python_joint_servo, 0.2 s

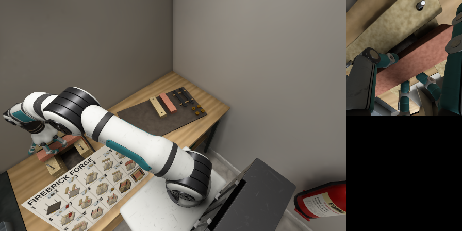R joints -26 56 64 0 60 -154, 678 297 168, 0 0 -100, -100 0 0, 47, tips 0 -31 146, 110 -37 131, 17 27 146, -18 27 146, -111 -37 131. Torso joints 781. Base. Camera -3 137 899, 43 -43 -79, -70 -71 0
arm.servo_j([-0.448, 0.981, 1.120, -0.003, 1.041, -2.689])
arm.gripper.move(0.047)
arm.move_thumb(0.000, -0.031, 0.146)
arm.move_index(0.110, -0.037, 0.131)
arm.move_middle(0.017, 0.027, 0.146)
arm.move_ring(-0.018, 0.027, 0.146)
arm.move_little(-0.111, -0.037, 0.131)
torso.move(0.781)
base.move(0.000, 0.000, 0.000)

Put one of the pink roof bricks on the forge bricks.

arm.servo_j([-0.449, 0.994, 1.125, -0.003, 1.021, -2.689])
arm.gripper.move(0.032)
arm.move_thumb(0.000, 0.000, 0.127)
arm.move_index(0.112, -0.037, 0.131)
arm.move_middle(0.003, 0.002, 0.132)
arm.move_ring(-0.004, 0.001, 0.131)
